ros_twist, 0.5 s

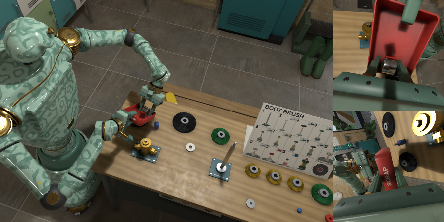R 440 89 984, 22 81 -55, -15 -53 -84, 34. L 470 171 931, -16 -53 -83, -96 26 2, 46. Base. Camera 741 -520 1994, -13 56 -82, 95 31 6

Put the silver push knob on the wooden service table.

right_twist: {linear: {x: 0.000, y: 0.000, z: 0.000}, angular: {x: 0.00, y: 0.00, z: 0.00}}
right_gripper: {position: 0.025}
left_twist: {linear: {x: 0.000, y: 0.001, z: 0.000}, angular: {x: 0.00, y: 0.00, z: 0.00}}
left_gripper: {position: 0.022}
cmd_vel: {linear: {x: 0.000, y: 0.000}, angular: {z: 0.000}}
